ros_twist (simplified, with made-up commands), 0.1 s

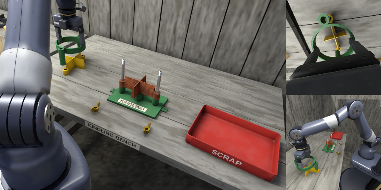R 392 487 902, 0 2 -100, 55 -84 -2, 100. Base. Camera 21 -398 1322, 56 58 -60, 76 -64 8

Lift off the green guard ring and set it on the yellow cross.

twist: {linear: {x: 0.004, y: -0.006, z: -0.067}, angular: {x: 0.09, y: 0.00, z: 0.00}}
gripper: {position: 0.110}
cmd_vel: {linear: {x: 0.000, y: 0.000}, angular: {z: 0.00}}
